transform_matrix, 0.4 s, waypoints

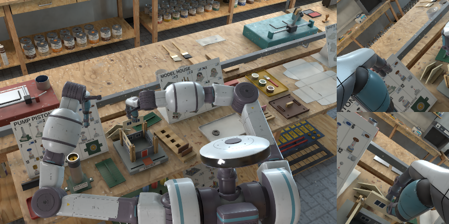R 722 317 196, 9 4 -100, 94 33 10, 1, tips 21 48 153, 34 69 154, 9 69 155. L 661 541 304, 0 0 -100, -100 0 0, 119, tips 22 14 152, 30 -130 154, 6 -130 154. Camera -663 388 1449, 74 -14 -66, -16 -99 3
right matrix: -0.337 0.937 0.088 0.722 0.941 0.335 0.041 0.317 0.009 0.097 -0.995 0.196; gripper: 0.001; thumb: 0.021 0.048 0.153; index: 0.034 0.069 0.154; middle: 0.009 0.069 0.155
left matrix: 0.000 -1.000 0.000 0.661 -1.000 0.000 0.000 0.541 0.000 0.000 -1.000 0.304; gripper: 0.119; thumb: 0.022 0.014 0.152; index: 0.030 -0.130 0.154; middle: 0.006 -0.130 0.154

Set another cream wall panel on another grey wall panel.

right matrix: -0.338 0.937 0.089 0.722 0.941 0.335 0.041 0.317 0.008 0.097 -0.995 0.193; gripper: 0.000; thumb: 0.022 0.061 0.149; index: 0.033 0.063 0.152; middle: 0.008 0.063 0.152
